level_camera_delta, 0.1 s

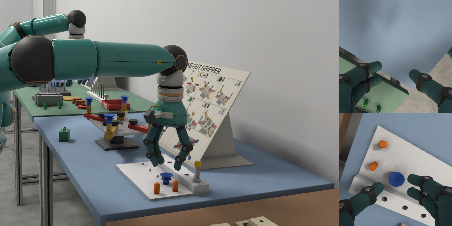R 10 303 978, 1 100 1, -82 0 57, 36, tips 0 -27 145, 12 26 147, -12 26 147. L -354 212 1671, 0 100 0, -57 0 -82, 41, tips 0 30 145, 12 -29 146, -12 -29 146. Base. Camera 1217, 1 19 98, 100 -5 0

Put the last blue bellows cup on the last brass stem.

R500516500500500500499t500500500i500500500m500500500 L500500500500500500499t500500500i500500500m500501500 B500500500
